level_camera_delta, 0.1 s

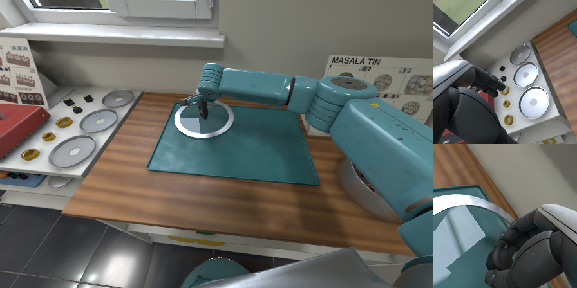R -49 400 492, 0 100 5, -24 -5 97, 27, tips 15 26 124, 24 68 126, 6 68 126. L -465 96 128, 0 100 0, 20 0 -98, 96, tips 15 12 123, 21 -106 124, 4 -106 125. Base. Head -11 50. Camera 493, 0 77 64, 100 0 0

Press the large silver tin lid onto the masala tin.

R542484486500500500485t501513497i499494499m501494498 L501499500500500500500 B500500500
